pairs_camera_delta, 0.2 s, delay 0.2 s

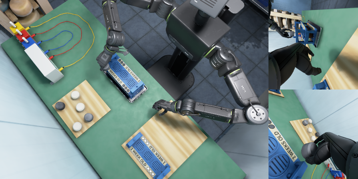R -169 -139 1006, -18 15 97, -59 77 -23, 29, tips 13 12 104, 13 71 105, 5 37 54, -8 34 49, -18 34 44. L 135 125 1030, -48 62 62, 66 72 -20, 30, tips 12 -10 105, 13 -68 105, 5 -36 63, -8 -34 55, -18 -33 50. Base. Camera 1123, 1 -27 -96

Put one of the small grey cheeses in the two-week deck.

R: position x=+56 y=-20 z=+36 rotation rx=+0.4 ry=+3.4 rz=+11.3 grip=-15 thumb thumb_x=+0 thumb_y=+8 thumb_z=-1 index index_x=+0 index_y=-8 index_z=+0 middle middle_x=+0 middle_y=+0 middle_z=+0 ring ring_x=+0 ring_y=+1 ring_z=-1 little little_x=+0 little_y=+0 little_z=+0 | L: position x=+0 y=+0 z=+0 rotation rx=+0.0 ry=+0.0 rz=+0.0 grip=+1 thumb thumb_x=+0 thumb_y=+0 thumb_z=+0 index index_x=+0 index_y=+0 index_z=+0 middle middle_x=+0 middle_y=+0 middle_z=+0 ring ring_x=+0 ring_y=+0 ring_z=-1 little little_x=+0 little_y=+0 little_z=+0 | base forward=+0 left=+0 turn_left=+0.0
